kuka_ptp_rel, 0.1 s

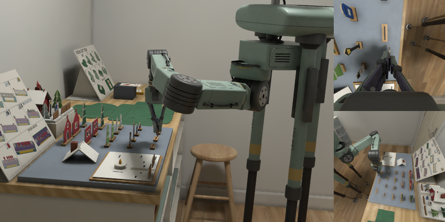R joints -38 95 74 136 -108 -97 12, 492 -163 86, -5 1 -100, -93 38 5, 2. Torso joints 619. Base. Camera 958 1400 516, -30 -93 -22, -96 29 5

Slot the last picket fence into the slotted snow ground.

PTP_REL {A1 -3.98, A2 -0.67, A3 -0.32, A4 0.19, A5 -0.06, A6 -0.99, A7 3.68}
GRIP(0.0)
